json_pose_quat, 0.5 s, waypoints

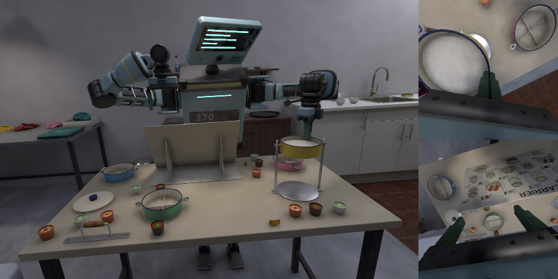R 319 -223 1164, 0 -1 -100, 0 100 -1, 110. L 458 335 1030, 1 -1 -100, -67 74 -1, 2. Base. Camera 1261 -93 1287, -96 5 -29, 7 100 -5
{"right": {"position": [0.319, -0.223, 1.164], "rotation": [0.001, -0.001, 1.000, -0.004], "gripper": 0.110}, "left": {"position": [0.458, 0.335, 1.030], "rotation": [0.001, -0.361, 0.933, -0.006], "gripper": 0.002}, "base": [0.000, 0.000, 0.000]}

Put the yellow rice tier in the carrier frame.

{"right": {"position": [0.319, -0.223, 1.165]}, "left": {"position": [0.457, 0.335, 0.936], "rotation": [0.003, -0.361, 0.933, -0.010], "gripper": 0.000}}
